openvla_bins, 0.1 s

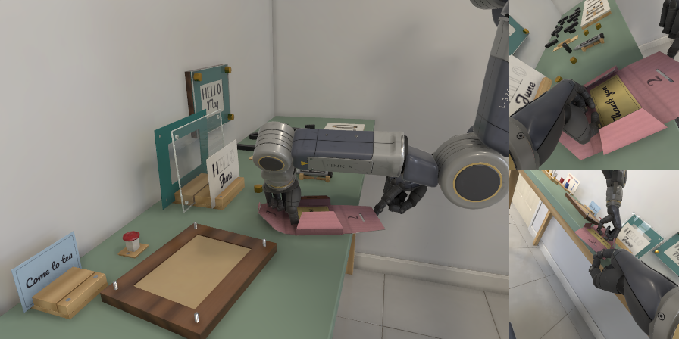R 325 111 841, -35 91 24, -91 -26 -33, 0, tips 33 78 95, 28 109 122, 6 40 64, -10 38 58, -22 38 55. L 87 112 786, 17 92 34, -2 35 -94, 1, tips 18 -35 107, 18 -58 108, 6 -43 74, -10 -40 67, -21 -39 60. Base. Camera 1201, -4 -94 -35

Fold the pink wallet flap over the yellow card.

126 121 125 129 129 125 0 128 128 128 128 128 128 128 128 128 128 128 128 128 128 128 128 128 128 128 128 128 9 128 128 128 128 128 128 128 128 128 128 128 128 128 128 128 128 128 128
